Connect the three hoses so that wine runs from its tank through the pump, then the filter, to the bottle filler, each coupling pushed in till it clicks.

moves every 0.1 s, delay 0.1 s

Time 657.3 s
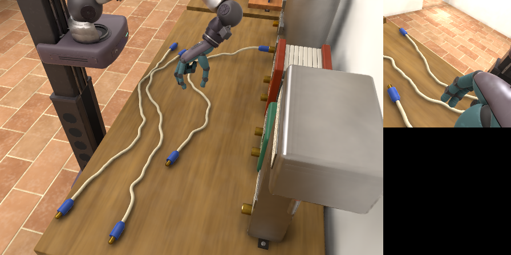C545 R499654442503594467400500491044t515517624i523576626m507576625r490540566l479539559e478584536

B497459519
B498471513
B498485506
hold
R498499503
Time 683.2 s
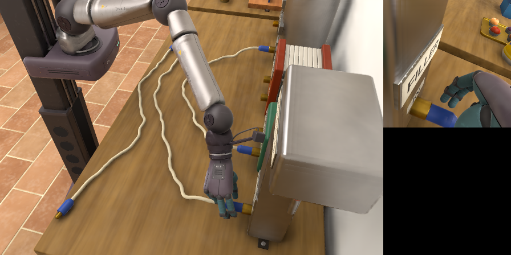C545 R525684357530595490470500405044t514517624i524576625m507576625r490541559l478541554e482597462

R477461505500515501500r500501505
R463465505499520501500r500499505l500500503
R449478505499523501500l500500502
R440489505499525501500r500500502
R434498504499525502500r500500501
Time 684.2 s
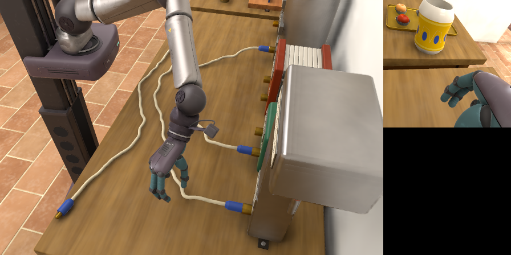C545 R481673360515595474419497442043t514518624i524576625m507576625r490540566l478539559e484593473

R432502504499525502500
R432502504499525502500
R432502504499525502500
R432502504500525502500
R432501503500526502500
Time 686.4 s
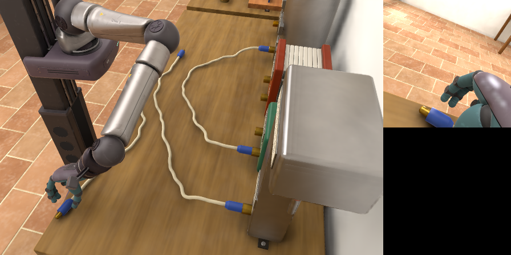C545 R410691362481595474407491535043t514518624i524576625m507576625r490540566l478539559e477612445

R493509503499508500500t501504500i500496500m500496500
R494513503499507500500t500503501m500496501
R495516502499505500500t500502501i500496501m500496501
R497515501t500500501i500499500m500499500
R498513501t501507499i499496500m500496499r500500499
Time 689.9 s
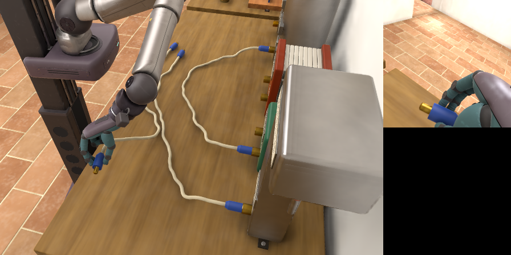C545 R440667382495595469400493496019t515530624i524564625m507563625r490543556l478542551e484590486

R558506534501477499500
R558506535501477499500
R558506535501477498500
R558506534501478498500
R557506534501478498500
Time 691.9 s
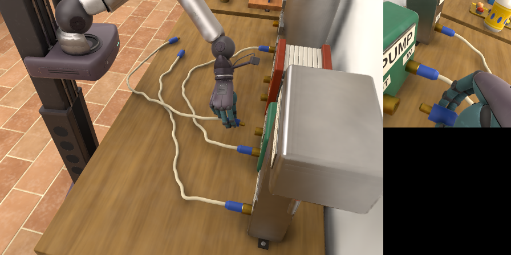C545 R535683432530595491470500404019t515530624i524564625m507564625r490543556l478542551e478591523

R507510497
hold
R500501499
hold
hold
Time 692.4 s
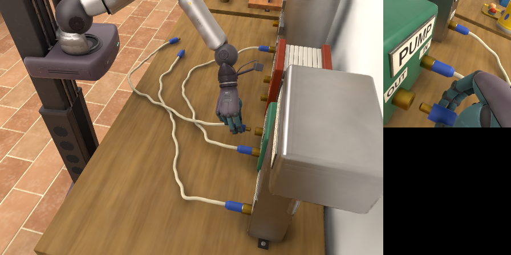C545 R538687431531595492474500403019t515530624i524564625m507563625r490543556l478542551e479593522

hold
R499499499
R499499498
hold
R499499498
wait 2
R502500498500499500500
R506501497500498499500
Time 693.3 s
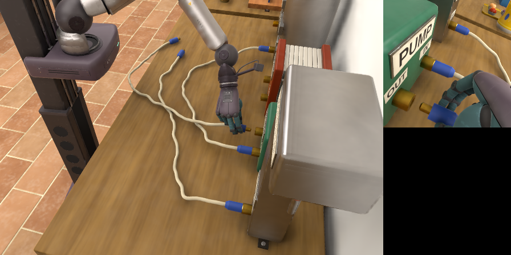C545 R538687431531595492474500403019t515530624i524564625m507563625r490543556l478542551e479593521

R508501496
R508500496500498499500
R507500497
R507499497
R507499498500501500500
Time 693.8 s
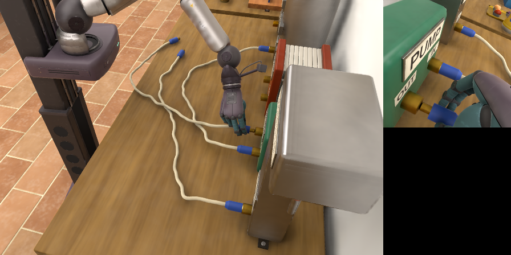C545 R542688430532595492477500403019t515530624i524564625m507563625r490543556l478542551e480594520

R506499498500502500500
R507499498500504500500
R509499499500505500500
R511499499500505499500
R513499500500505499500t506527490i498488496
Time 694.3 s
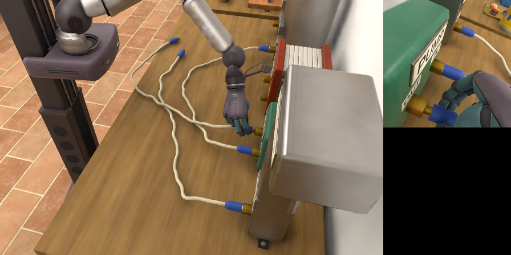C545 R544687429531595491471500404018t514530624i523564625m507563625r490543556l478542551e481598519

R512499500500505499500
R514498501500504499500
R515498500500504499500
R517498500500503499500t506526490i499487496m499486494
R514499499500500499500
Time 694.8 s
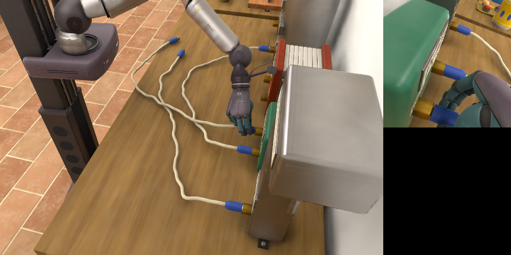C545 R547687429529595488464500407018t511531623i523564625m506565625r490543556l478542551e482602518

R511499499500496498500
R508499500500494498500
R506499500500494498500
R503499500500494498500
R500499500500493499500
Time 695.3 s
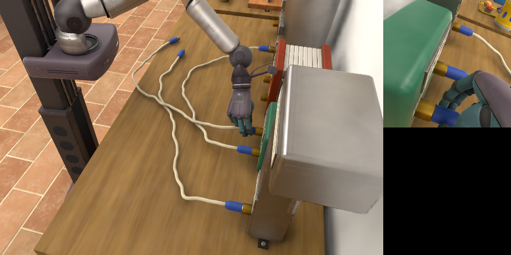C545 R547687429530595490468500405018t511531623i523564625m506565625r490543556l478542551e482600518

R498499500500493499500
R497499500500494499500
hold
R498499500t503526490m499487494
hold
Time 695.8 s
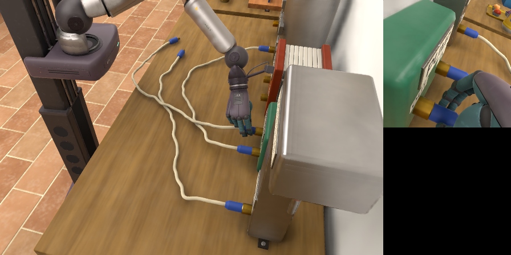C545 R546688429531595492474500403019t514530624i523564625m506564625r490543556l478542551e482597518

hold
hold
Re501494494
Re501485486
Rt501526490m500487495e501478479
Re500476476
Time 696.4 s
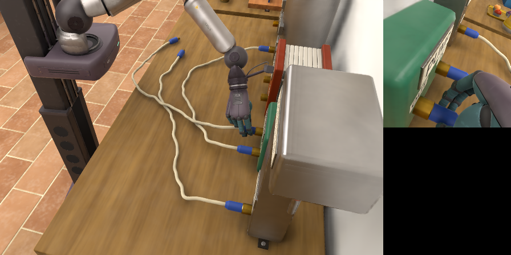C545 R546688429532595491474500403019t514530624i523564625m506564625r490543556l478542551e481593515

Re499476474
Re499478473
Re498479472
R498500499e498481470
Re497482469
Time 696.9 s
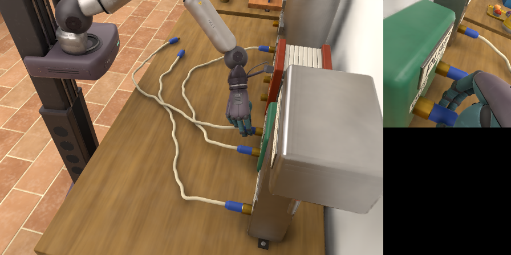C545 R546687429532595491474500403019t513530624i523564625m506564625r490543556l478542551e481584504

Rt500526490e497483468
Re496485466
Re496486465
Re495488463
Re494490461
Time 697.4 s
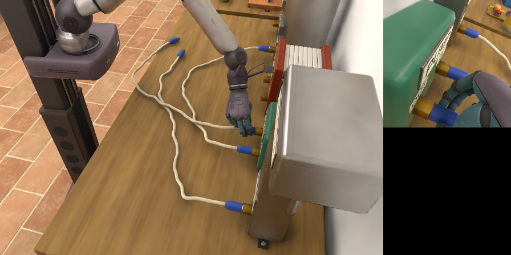C545 R546687429532594491474500403019t513530624i523564625m506564625r490543556l478542551e479577491

Rt499526490m499488495e493492459
Re493494458
Rt499516495i499492498m500492497e493497461
R499500499t500503500i500499500m500499500
Rt500498500i500502500m500502500
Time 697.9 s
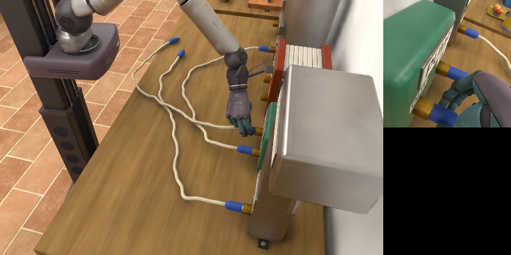C545 R546687429532594491474500403020t513529624i523564625m506564625r490543556l478542551e476574475

Rt500497500i500504500m500504500
R499498500t500493500i500508500m500508500r500499501l500499501
R497492500500498500500t501488500i500511500m500511500r500499502l500500503
R495481501500496500500t502491500i500507500m500508500r500498506l500499504
R491468503500494500500t501496500r500499504
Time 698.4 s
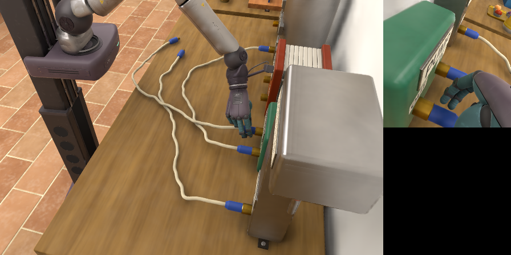C545 R545685429532595492476500403042t514518624i523575625m506575625r490542559l478541554e475572475

R487461510500491500500r500499507l501498505
R480462525499487500500r500499505l501498503e472461511
R475471541499484500500t501500500r500499503l501499503
R471484554499483500500r500500502
R470494561499482500500r500500501l500500501
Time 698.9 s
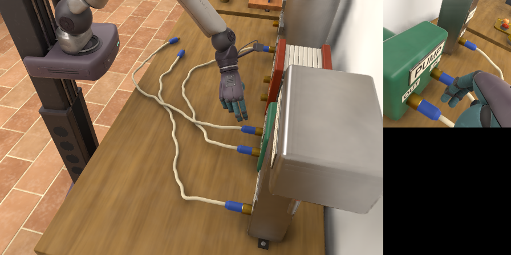C545 R538672440533594497494499400043t515518624i523576625m506576625r490540565l479539559e464557481

R469500564499482500500l500500501
R469501565499482500500e482482530
R469501565499482500500
R469501564499483500500
R469502564499483500500e484489521
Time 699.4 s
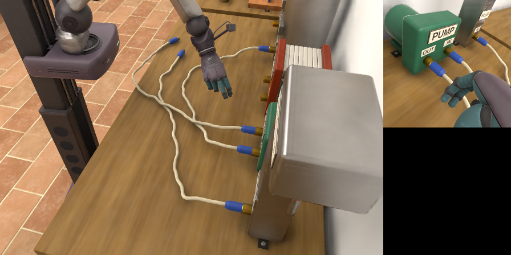C545 R525672468533594504520497402043t515518624i523576625m506576625r490540566l479539560e456549494

R471502560499483500500e486491516
R476502550500486500500e491494501
R480502540500488500500e500499476
R483501533500490500500e507504455
R483500535500490500500e512510446
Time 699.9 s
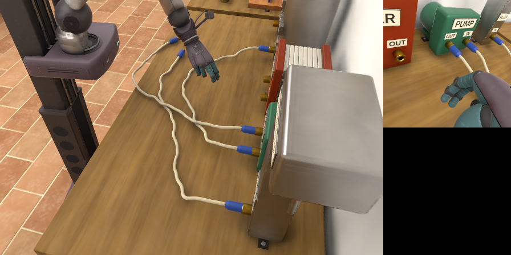C545 R516674488531595508538496408043t515518624i523576625m506576625r490540566l479539560e453547495

R479500545500487499500e517517450
R475500556500485499500e521522461
R472500564500483499500e524525476
R471500566500482499500e525525492
R471501566500482499500e525523507
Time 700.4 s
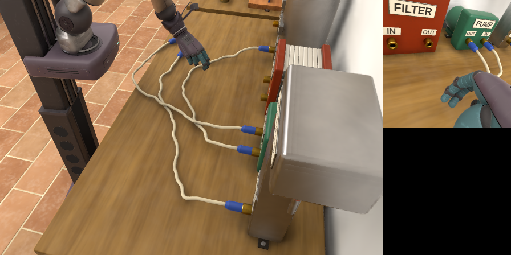C545 R505674512530594514557494418043t515518624i523576625m506576625r490540566l479539560e462556477

R470501565499482499500e522520520
R470501565499482500500e519517530
R469502565499482500500
R470502564499482500500
R471506562500482500500
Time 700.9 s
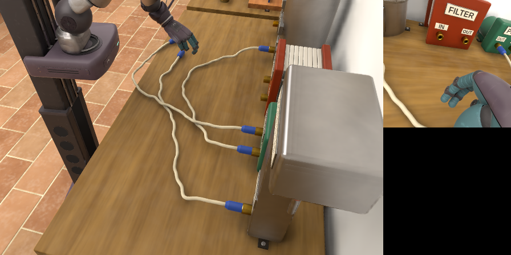C545 R493675539526595520576493436043t515518624i523576625m506576625r490540566l479539560e470563489

R473514557500482499500
R476524549500484499500e515529542
R481533538500486499500e520540535
R486535527500489500500e522544524
R490530517500492500500e519540515
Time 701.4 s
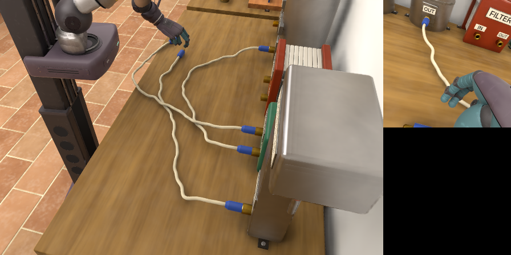C545 R484685560521595524589492455043t515518624i523576625m506576625r490540566l479539560e476575505

R494522509e513529509
R496512504e507517504
R498505501500499500500
hold
R499499499
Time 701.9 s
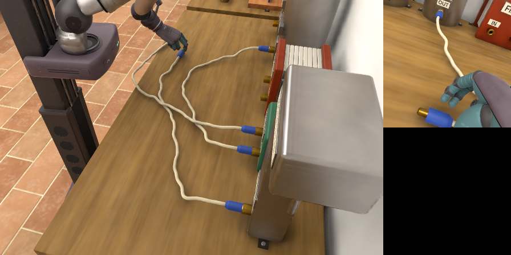C545 R482691562520595525591492458043t515518624i523576625m506576625r490540566l479539560e480583507

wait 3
R501502498500498499500t500502500i500499500m500499500
R503505497500496499500t500509499i500496500m500495499r500500498l500500499
R505512496500494499500t500505500i500495500m500495500r499500500l501500500e508514491
R506517496501494500500i500498500m500498500r500500501e512524486
R504519497501495500500t500510498i500494499m500495499r500500499l500500499e514529486
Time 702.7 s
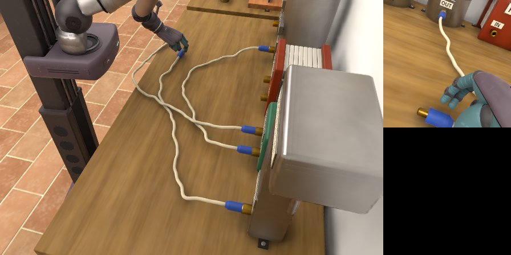C545 R484693562520595526592491463033t515523624i523572625m506572625r490540565l479539559e482586505

R502517498t500503499i500497499m500498499r501500500l499500500e511527491
R499511499t501512497i499493498m500493498r500500498l500500498e507519496
Rt500500501i500499500m500499500r500500501l501500501e503511499
Rt500507499i500497500m500496500r500501498l501500499
Rt500508498i500496499m500496499r500500497l501500497
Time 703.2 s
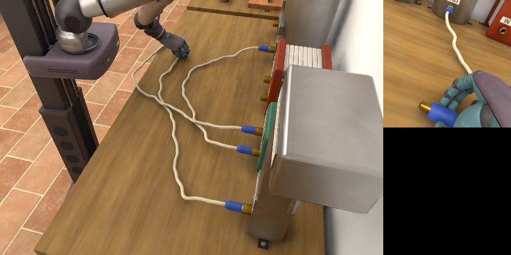C545 R484698561519594527594491466022t516530623i523567624m506568624r490540565l479539559e485593503

Rt501517494i499491498m500492497l501500497e501505498
Rt502520492i499489497m500490496r500500497l501500497e503509494
Rt502522492i498487497m499489496r500500497l500500498e504511492
Rl500500498e504512492
Rm499489496r500500497l500500498
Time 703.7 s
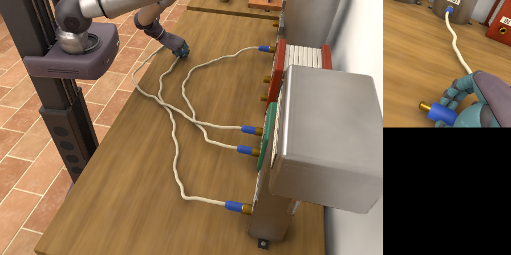C545 R484699561519594527594491466019t516532622i524566624m506567624r490540561l479539555e485595501

Rl500501498
hold
R499500499r499501498l500501499
R501495498500502500500
R504489496500503500500
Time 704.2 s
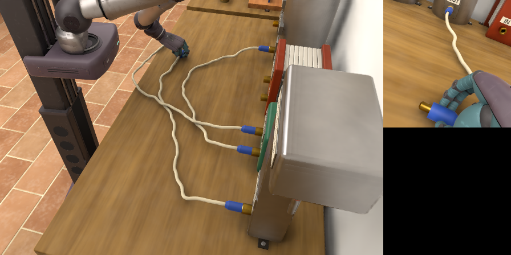C545 R485698561519594527594491466019t516532623i523566625m506566624r490541557l479540552e486597499

R509477494500506500500r500502499l500501499
R513466492500508501500
R517453490501510501500
R522445487501512501500e487463470
R527442484501515501500e485463467
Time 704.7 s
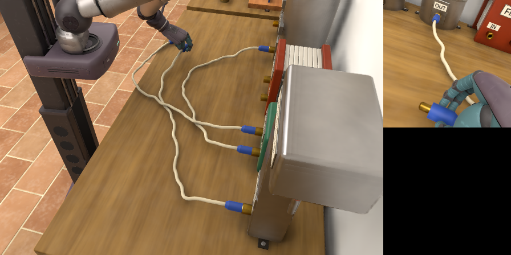C545 R491684558521594525589492455019t516532623i523566625m506566624r490542556l478541551e483585492

R533446481501517502500e484468468
R541459477501519502500e487477471
R550473473501520502500e491488474
R556486470502520501500e497499478
R559493468502521501500e500505482
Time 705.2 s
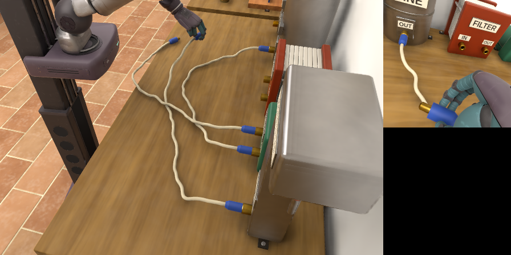C545 R509668549525595521574495433019t515532623i523566625m506566624r490542556l478541551e478577479

R559498466502521501500e503509486
R558499465502521501500e504512489
R554500461502522501500e502507492
R549502456502523501500
R540503449502524501500
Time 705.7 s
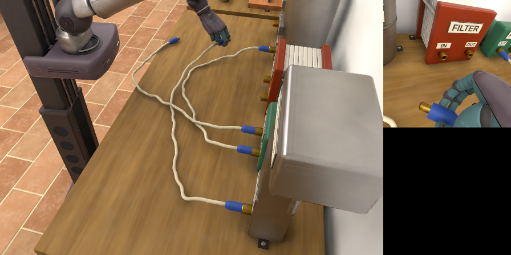C545 R534668534528595515549499413019t515532623i523566625m506566624r490542556l478541551e479580474

R531505443502524501500
R519506438502523500500e497506476
R509508434503522500500e495506471
R502509432503522500500e492505467
R497510432502521500500e490503467
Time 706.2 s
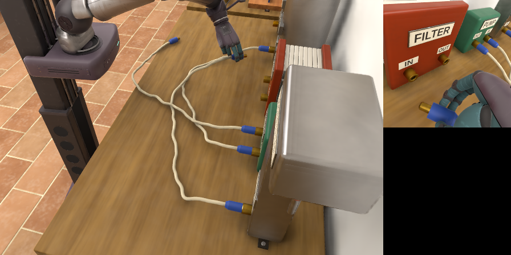C545 R543671508531595508518503402019t515532623i523566625m506566624r490542556l478541551e478582464

R495510432502521500500e489503468
R495511433502521500500e489504470
R500516439502520500500e493510475
R506521448502519500500e499517483
R513526464502516500500e507524493
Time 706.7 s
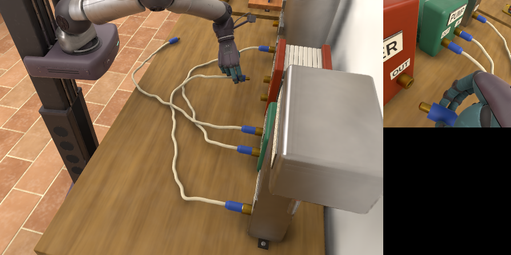C545 R542676483533595503491506401019t516532623i523566625m506566624r490542556l478541551e474583454

R517528477501513500500e511527501
R516524488501509500500t501522492i499488496m500490497
R513518494500506500500
R507510497
hold
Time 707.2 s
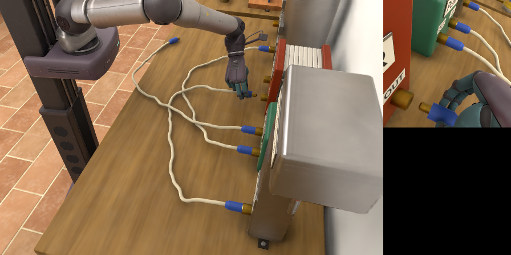C545 R549687475532595499475507404019t515532623i523565625m506566625r490542556l478541551e478594454

hold
hold
R503499499500500499500
R506498499
R508498498
R508499498500500499500
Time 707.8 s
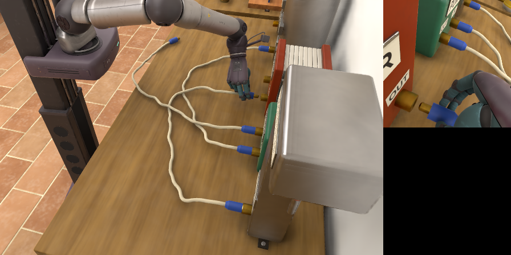C545 R551687475533594499474507404019t515532623i523565625m506566625r490542556l478541551e479595455

R507499498
R506499498
R506499498500501500500
R506499498500502500500
R508499499500503500500
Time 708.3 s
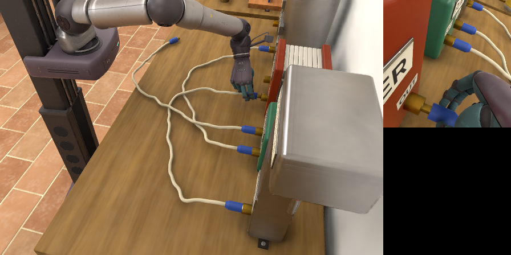C545 R554687474533594498474508404019t514532623i523565625m506566625r490542556l478541551e480596456

R509498499500504500500
R511498500500505500500t505522492m500489496
R511498501500505500500
R512498500500505499500
R513498500500505499500
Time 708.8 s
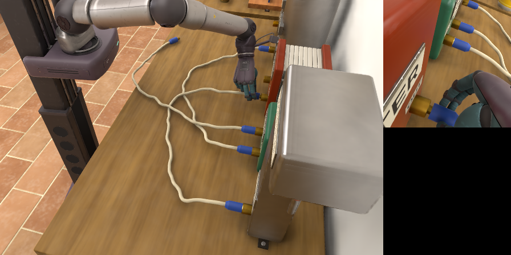C545 R556687474532595496467507406019t513532623i522565625m506566625r490542556l478541551e481598459

R515498500500504499500e506512509
R516498499500503499500
R513499499500500498500
R510498499500497498500
R508498499500495497500
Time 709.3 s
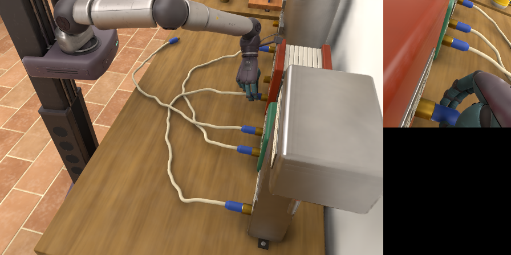C545 R558687474531595494463507407018t510534622i522567625m506569625r490542556l478541551e483601461

R506499499500494498500
R502499499500494498500
R499499499500493498500
R497499499500494498500
R497499499501494498500
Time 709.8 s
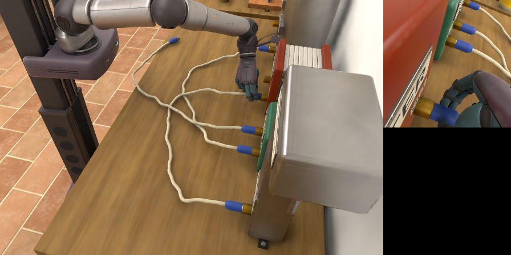C545 R558687474532595497470507405019t513534623i523567625m506568625r490542556l478541551e481599459

R497499499t504521492
hold
hold
hold
hold
Rt501522491i499488497m499489496e502490511
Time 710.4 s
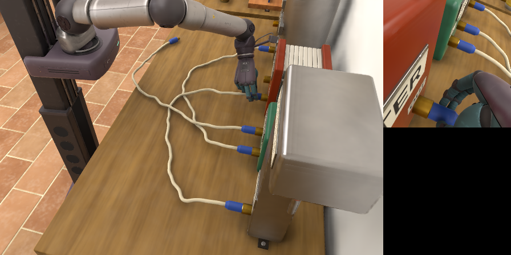C545 R557687474534594498473508404019t514533623i523566625m506567625r490542556l478541551e480597457

Re502479521
Re503469534
R499499500500500500500e502465542
Re502469545
Re501471548
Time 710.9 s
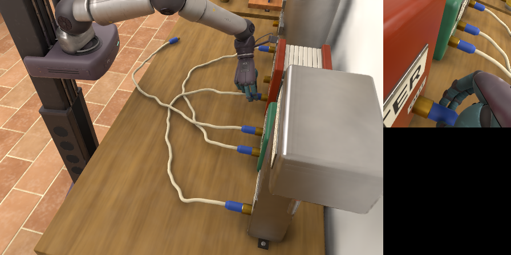C545 R557687474534594498473508404019t514533623i523566625m506567625r490542556l478541551e481590463

Re500479543
Re499483542
Re499487541
Rt500522491m500490496e499491541
Re498494541
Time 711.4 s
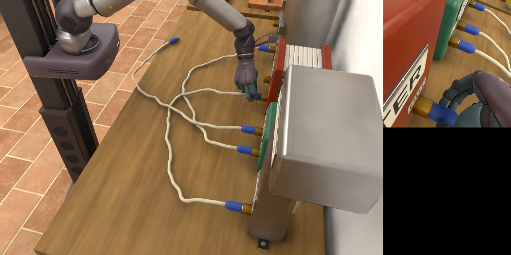C545 R557687474533594498473508404019t514533623i523566625m506567625r490542556l478541551e480579486

Re498497541
Re498500541
R499499499e497502540
Re497505539
Re497508538
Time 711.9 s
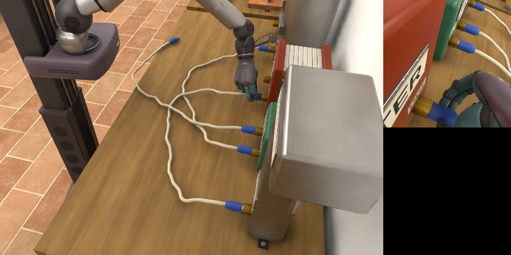C545 R557687474533594498473508404019t514533623i523566625m506567625r490542556l478541551e478578503

Rt499522491e496510537
Re496512536
Re496514535
Re496516534
Rt499512496i499493498m500494498e496515528
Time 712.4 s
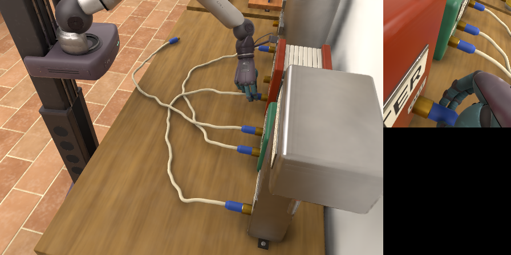C545 R557687474533594498473508404019t513533623i523566625m506567625r490542556l478541551e476583518

R499499500t500501500i500499500m500499500
Rt500498500i500502500m500502500
Rt500496500i500504500m500504500
R499497500t500489500i500509500m500509500r500499502l500499501
R497491500500499500500t501488501i500510500m500509500r500499504l500499503
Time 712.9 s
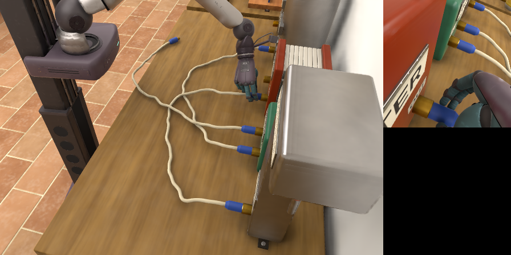C545 R557687474533594498473508404029t514527623i523571625m506572625r490542556l478541551e476585522

R494480501500498500500i500505500m500504500
R490468503500496500500r500499506l501499505
R483462511499494500500
R474465525498492500500r500499505l500500503
R466474539498490500500r500500502l500500502
